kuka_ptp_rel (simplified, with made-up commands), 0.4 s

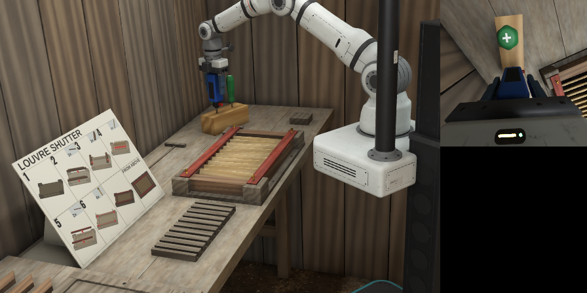R joints -13 54 61 0 65 91, 737 159 161, 0 0 -100, -98 -21 0, 58. Torso joints 529. Base. Camera -1087 1289 769, 79 -49 -36, -55 -83 -7

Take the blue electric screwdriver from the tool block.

PTP_REL {A1 0.00, A2 -0.03, A3 0.10, A4 0.00, A5 -0.05, A6 0.00}
GRIP(30.0)
